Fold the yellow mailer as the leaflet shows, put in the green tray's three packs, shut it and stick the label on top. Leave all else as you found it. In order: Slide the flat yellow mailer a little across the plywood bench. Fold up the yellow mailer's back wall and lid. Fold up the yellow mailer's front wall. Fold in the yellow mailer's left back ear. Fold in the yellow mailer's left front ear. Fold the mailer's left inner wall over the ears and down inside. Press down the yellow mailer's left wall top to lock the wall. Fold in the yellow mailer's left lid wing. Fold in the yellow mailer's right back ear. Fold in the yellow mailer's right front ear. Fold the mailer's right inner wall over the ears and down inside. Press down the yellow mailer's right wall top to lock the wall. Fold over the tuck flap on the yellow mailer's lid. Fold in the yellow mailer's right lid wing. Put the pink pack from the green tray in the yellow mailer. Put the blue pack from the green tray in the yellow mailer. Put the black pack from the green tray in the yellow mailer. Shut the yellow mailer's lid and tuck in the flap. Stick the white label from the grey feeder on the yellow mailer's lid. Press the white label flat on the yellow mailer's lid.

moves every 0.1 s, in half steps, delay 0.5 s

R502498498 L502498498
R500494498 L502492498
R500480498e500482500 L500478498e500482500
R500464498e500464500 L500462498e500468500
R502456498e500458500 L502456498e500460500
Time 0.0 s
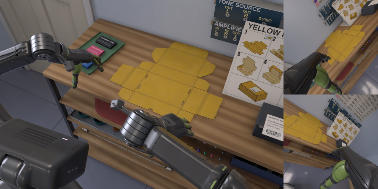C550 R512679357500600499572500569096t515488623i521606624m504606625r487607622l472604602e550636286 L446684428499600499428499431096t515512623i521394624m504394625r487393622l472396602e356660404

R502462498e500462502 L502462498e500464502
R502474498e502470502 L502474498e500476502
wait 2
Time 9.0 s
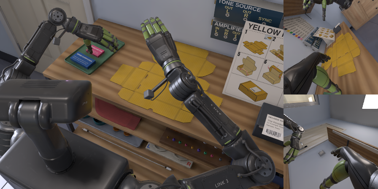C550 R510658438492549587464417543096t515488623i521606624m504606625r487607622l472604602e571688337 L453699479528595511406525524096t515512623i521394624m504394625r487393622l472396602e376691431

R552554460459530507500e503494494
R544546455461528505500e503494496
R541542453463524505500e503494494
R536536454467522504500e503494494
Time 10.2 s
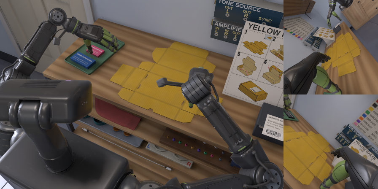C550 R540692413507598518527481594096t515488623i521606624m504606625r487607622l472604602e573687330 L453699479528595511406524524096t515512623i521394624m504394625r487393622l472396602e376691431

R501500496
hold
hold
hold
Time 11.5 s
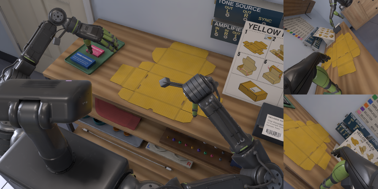C550 R543695406507600504535493593096t515488623i521606624m504606625r487607622l472604602e574686329 L453699479528595511406524524096t515512623i521394624m504394625r487393622l472396602e376691431

Lt554422471i505467477m500468489r497480491l494491493
Lt520412454i505472477m500463480r496468480l490485487
Lt490432460i503482483m500476485r496476482l490485485
Lt480462476i501492491m501489491
Lt489487491i501497497m501496496r499499499l497497496
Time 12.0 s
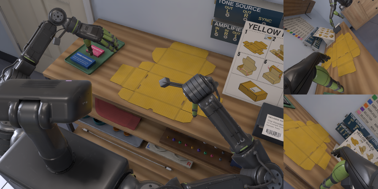C550 R543695406507600505535493593096t515488623i521606624m504606625r487607622l472604602e574686329 L453699479528595511406524524092t546493625i522385620m504386624r487389620l472395602e376691431

Lt493499503i501507507m500519513r500509508l499498498
Lt492509512i502517514m500569519r503549522l502519512
Lt484516517i502521516m501604486r506593499l510560510
Lt477519513i502522514m501584448r507590457l516580480
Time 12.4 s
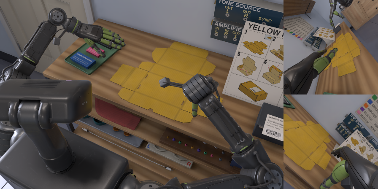C550 R543695406507600505535493593096t515488623i521606624m504606625r487607622l472604602e574686329 L453699479528595511406524524036t568406580i526359600m504351607r483359602l462382591e376691431

Li501515508m501540441r505552440l513559453
Lt489507503i500510505r502513459l509521455
Lr500500486
Lt499502501m500500497r500499494l501499494
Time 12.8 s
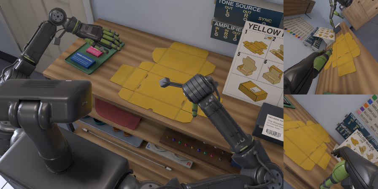C550 R543695406507600505535493593096t515488623i521606624m504606625r487607622l472604602e574686329 L453699479528595511406524524000t552408588i528374613m504420623r485410622l465405604e376691431

R510504513496500501500 L509506507499500504500r500499496
R530516546487502506500 L529524528499500510500l500500499
R545526573478504511500 L543540544500500514500t500501500
R550532581476504511500 L546546550500500514500
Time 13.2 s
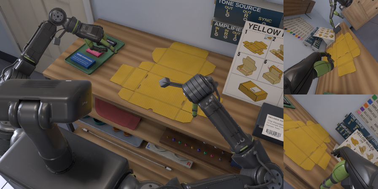C550 R543695406507600505535493593096t515488623i521606624m504606625r487607622l472604602e574686329 L453699479528595511406525524000t534420595i529389621m505460565r490463563l478463558e376691431

R545540574481502508500 L538552545500500512500
R537556559489502505500 L528562536
R528572546496502501500 L518570531
R523584539 L514576528
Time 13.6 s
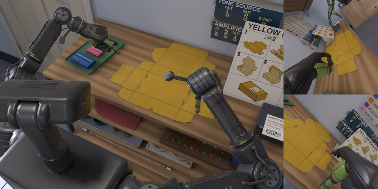C550 R548698415502600495537504593096t515488623i521606624m504606625r487607622l472604602e571686336 L458704484522597510405519524000t533422595i529390622m505460564r490462559l478463555e385690434

R514572528 L511562522
R509536511 L507530509
R502508500
hold
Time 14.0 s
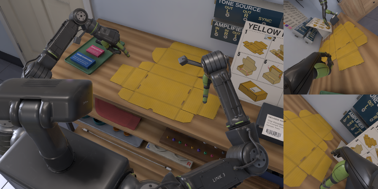C550 R557711429497599484537516591096t515488623i521606624m504606625r487607622l472604602e566688345 L465718494517598509404514525000t533422595i529390622m505460564r490462559l478463554e397690436

hold
hold
R498516498 L502516498
R499534496 L502532498
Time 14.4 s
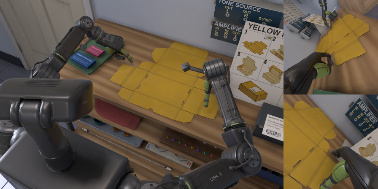C550 R559721433498599484537516591096t515488623i521606624m504606625r487607622l472604602e565692346 L466727497517598510404514525000t533422595i529390622m505460564r490462559l478463554e402691436

R499534494 L500532498
R501520496 L500522498
R500510498
Li500501500
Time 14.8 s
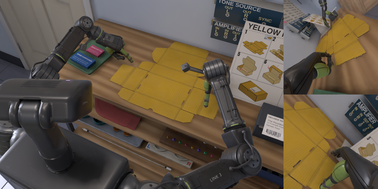C550 R559722433498599484538515591096t515488623i521606624m504606625r487607622l472604602e565693345 L466728497517598510404514524000t533422595i529390622m505460564r490462559l478463554e402691436

L500508498
R500506498 Li500502501
R499506496 L501506496i500503501
R494502485 L496502485
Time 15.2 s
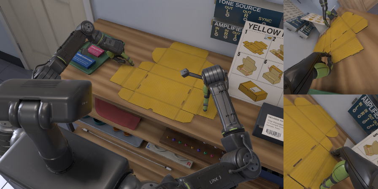C550 R559727432498599485538514592096t515488623i521606624m504606625r487607622l472604602e565695344 L466732497518598510404515524000t533422595i528388621m505460564r490462559l478463554e403693435

R487498474 L487498474i501504501
R482498465 L480498467e451518491
R479498461 L479500461i502504502
R481500461m500498501 L477500459500502502500
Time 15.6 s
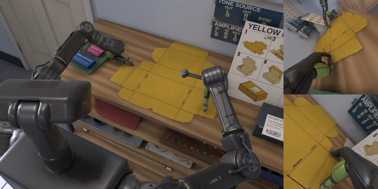C550 R559727432498599486538514592096t515488623i521606624m504606625r487607622l472604602e565695344 L466733497518598510404515524000t533422595i528388621m505460564r490462559l478463554e403693435

R481500463m500498501e511500477 L479500459i502504502
R481500463 L479502461i502504501
R482500465m501497501 L481502463
R489500478498500502500 L487502476
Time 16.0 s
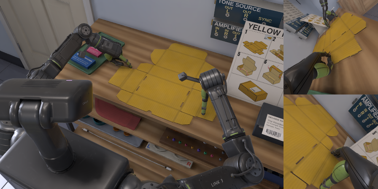C550 R555727426498599485538514591096t515488623i521606624m504608625r487607622l472604602e567697339 L463732491517598510404514524000t533422595i528389621m505460564r490462559l478463554e393698433

R497496494 L495498491
R503474504i500499500m500497500 L501476504
R503452510 L503454510500500500500
R479456509502490498500m499500500 L491458509504502486500i499499500
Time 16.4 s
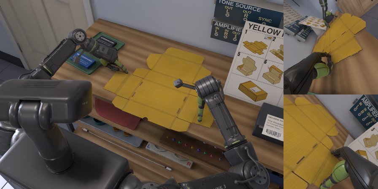C550 R552727419498599485538514592096t515488623i521606624m504608625r487607622l472604602e568697335 L460732484517598510404515525000t533422595i529390621m505460564r490462559l478463554e385701430

R451474506505480495500i500501500m500502500 L475478503507504475500i499497499
R439484502507476493500 L466490500508504469500
R437486502507474493500 L468492500508504467500
R439488502505474493500 L471492502508504467500
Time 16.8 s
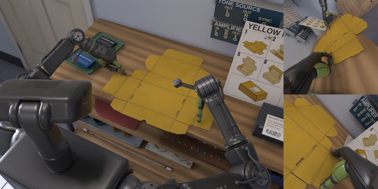C550 R551723419498599484538515591096t515488623i521605624m505605626r487607622l472604602e569696335 L459729483517598510404514525000t533422595i530393622m505460564r490462559l478463554e383701430

R441486500505476495500 L473492503508504469500
R440486498507476495500 L473490503506504469500
R440486498507474493500 L473490503506504469500
R440486498507474495500 L474490501508504469500e492518485
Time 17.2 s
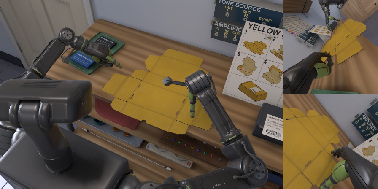C550 R539718420505599489522510597096t515488623i521606624m504606626r487607622l472604602e567695340 L454724484539591514410534529000t533422595i529390621m505460564r490462559l478463554e376704426

R440488496505476495500 L476492501508504471500e496516487
R440488496505476495500 L486494500505502480500e501510494
R442488496507476495500
R444490495507474495500
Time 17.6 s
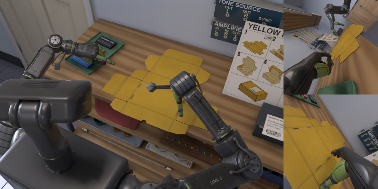C550 R526715421512599495503505600096t515488623i521606624m504606626r487607622l472604602e565695344 L448722485560578517422553533000t533422595i529390621m505460564r490462559l478463554e373709422

R444494495505476495500e487494522
R448506499505482495500
R453518504504488497500
R462530509
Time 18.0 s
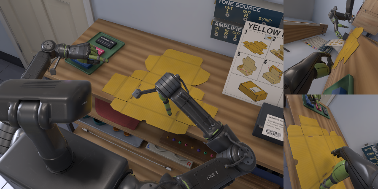C550 R515713421516599501487501599096t515488623i521606624m504606626r487607622l472604602e562695348 L445721486572567518432563537000t533422595i529390621m505460564r490462559l478463554e372711420

R468538512
R472542512
R474540513 L500496498
R483524506
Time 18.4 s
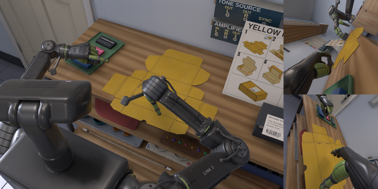C550 R503713422520598507471499596096t515488623i521606624m504606626r487607622l472604602e559694353 L446721486572567518431563537000t533422595i529390621m505460564r490462559l478463554e372711420

R496506499
hold
hold
R500498498
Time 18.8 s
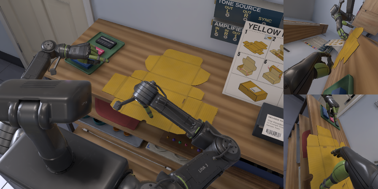C550 R495722425520598508470498595096t515488623i521606624m504606626r487607622l472604602e554699356 L446721486572567518431563537000t533422595i529390621m505460564r490462559l478463554e372711420

R501500496
R499512490500498500500
R500524484500496500500
R502524488
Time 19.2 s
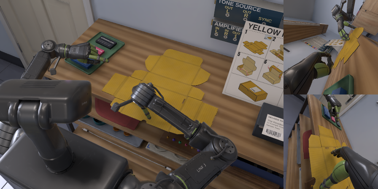C550 R494724425520598508470498595096t515488623i521606624m504606626r487607622l472604602e553701357 L446721486572567518431563537000t533422595i529390621m505460564r490462559l478463554e372711420

R503518494
hold
hold
hold
R499506494511500493500 L508502503
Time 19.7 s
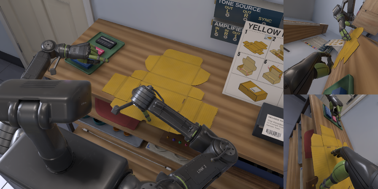C550 R494727424519598508468498595096t515488623i521606624m504606626r487607622l472604602e553702355 L445721486572567518431563537000t533422595i529390621m505460564r490462559l478463554e372711420

R497504492526500485500m500501499 L511504506
R497502490532500484500 L513504508
R497502490532500484500t502502501 L513502508
R497504490532500484500 L511504508
